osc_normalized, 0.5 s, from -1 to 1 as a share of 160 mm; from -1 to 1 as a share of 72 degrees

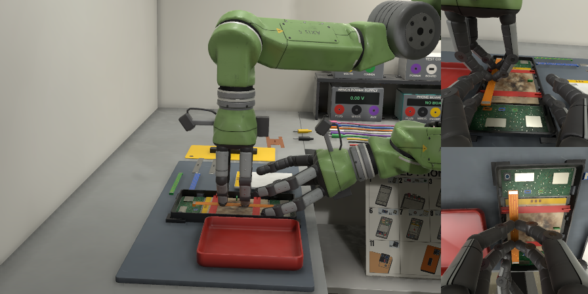R 482 1 46, 0 0 -100, 0 -100 0, 0, tips 18 -5 146, 18 7 147, -18 7 147, -18 -7 147. L 430 -42 46, 94 -1 -33, 0 -100 3, 97, tips 18 56 147, 18 -56 147, -18 -57 147, -18 57 146. Base. Camera 428 1026 379, 7 -97 -24, -100 -8 1

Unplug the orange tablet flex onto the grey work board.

[0.159, -0.058, 0.052, -0.001, 0.000, -0.038, 1.00, 0.000, 0.000, 0.000, 0.000, 0.000, 0.000, 0.000, 0.000, 0.000, 0.000, 0.000, 0.000, 0.000, 0.000, 0.000, 0.000, 0.000, 0.000, -0.54, 0.000, 0.000, 0.000, 0.000, 0.000, 0.000, 0.000, 0.000, 0.000, 0.000, 0.000, 0.000, 0.000, 0.000, 0.000]
